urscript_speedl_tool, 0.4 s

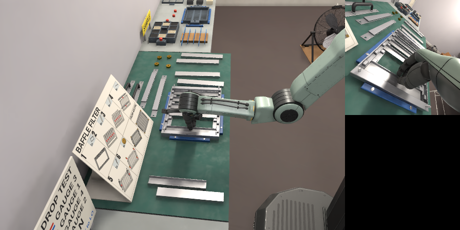R 23 950 965, 2 100 -1, 19 1 98, 1, tips 19 46 148, 31 66 150, 8 67 150, -13 51 67. Base. Camera 976, -4 67 74, 100 6 0

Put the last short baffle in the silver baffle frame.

speedl(in_tool([0.004, -0.123, -0.076, 0.00, 0.00, -0.02]), a=5)
rq_move(226)
set_thumb([0.000, -0.013, 0.000])
set_index([0.000, 0.016, 0.000])
set_middle([0.000, 0.011, 0.000])
set_ring([0.000, -0.009, 0.023])
set_base([0.000, 0.000, 0.000])
